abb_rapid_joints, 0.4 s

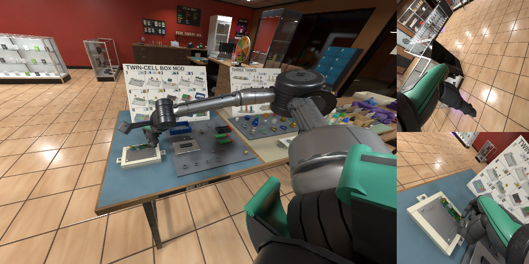R joints 121 58 -120 118 56 -58 75, 535 -196 36, 6 1 -100, 100 -4 5, 0, tips 18 36 106, 19 56 108, 7 45 72, -9 41 65, -21 40 59. L joints 109 68 -61 106 69 -112 58, 477 359 298, 0 0 -100, -85 -53 0, 96, tips 15 12 123, 21 -106 124, 4 -106 125, -13 -107 122, -28 -104 102. Torso joints 233. Base. Head -40 30. Camera 130 -59 400, 59 -56 -59, -64 -76 9
T_ROB_R: MoveAbsJ [120.8,58.0,-120.2,118.1,55.8,-58.4,75.3], vmax, fine, tool0;
T_ROB_R: g_MoveTo 0.0;
T_ROB_R: Set_thumb [17.9,36.2,105.6];
T_ROB_R: Set_index [18.5,56.1,108.0];
T_ROB_R: Set_middle [6.8,44.5,72.1];
T_ROB_R: Set_ring [-9.4,40.8,65.3];
T_ROB_R: Set_little [-21.1,40.2,58.7];
T_ROB_L: MoveAbsJ [109.2,67.7,-60.7,106.1,68.7,-111.5,57.8], vmax, fine, tool0;
T_ROB_L: g_MoveTo 96.0;
T_ROB_L: Set_thumb [15.1,12.0,123.1];
T_ROB_L: Set_index [21.1,-105.7,124.2];
T_ROB_L: Set_middle [4.0,-106.2,125.3];
T_ROB_L: Set_ring [-12.5,-106.9,121.5];
T_ROB_L: Set_little [-28.1,-104.4,102.2];
Set_torso [233.0];
Set_base [0.0,0.0,0.0];
Set_head [-40.3,29.9];

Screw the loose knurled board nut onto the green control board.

T_ROB_R: MoveAbsJ [120.7,57.9,-120.3,118.2,55.7,-58.4,75.4], vmax, fine, tool0;
T_ROB_R: g_MoveTo 2.7;
T_ROB_R: Set_thumb [10.8,34.4,105.6];
T_ROB_R: Set_index [24.7,58.3,107.9];
T_ROB_R: Set_middle [6.8,44.5,71.3];
T_ROB_R: Set_ring [-9.4,40.8,65.4];
T_ROB_R: Set_little [-20.4,40.3,57.9];
